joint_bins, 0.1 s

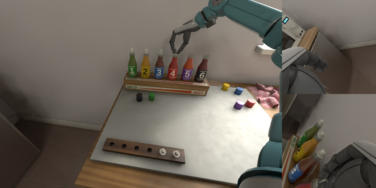R joints -31 109 56 66 120 -66 -31, 576 -531 238, 9 4 -99, 93 35 10, 4, tips 16 36 124, 24 55 125, 6 57 126. L joints 126 84 -58 118 96 -105 34, 403 398 323, 0 0 -100, -100 0 0, 96, tips 15 12 123, 21 -106 124, 4 -106 125. Torso joints 183. Base. Head -36 39. Camera 194 -50 447, 63 -45 -63, -58 -81 0

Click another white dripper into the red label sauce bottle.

128 128 128 128 128 128 128 24 128 127 128 128 128 128 128 128 128 128 128 128 128 128 128 128 255 128 128 128 128 128 128 128 128 128 128 128 128 128 128 128
